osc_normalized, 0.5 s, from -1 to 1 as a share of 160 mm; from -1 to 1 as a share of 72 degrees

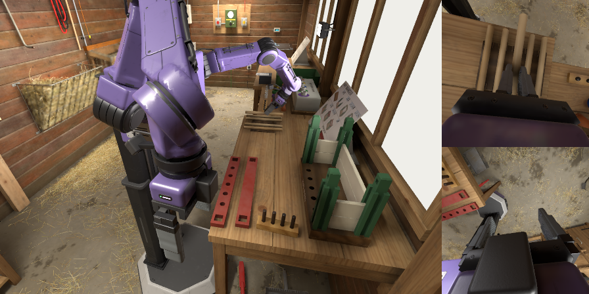R 367 -459 328, 0 0 -100, 0 -100 0, 94. L 323 608 85, -56 -9 -82, -15 99 0, 17. Base. Camera 505 -679 638, -30 80 -53, 94 34 -2

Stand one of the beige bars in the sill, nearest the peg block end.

[0.000, 0.000, 0.000, 0.000, 0.000, 0.000, -1.00, 0.031, -0.615, 0.196, -0.044, -0.093, 0.015, 1.00, 0.000, 0.000, 0.000]
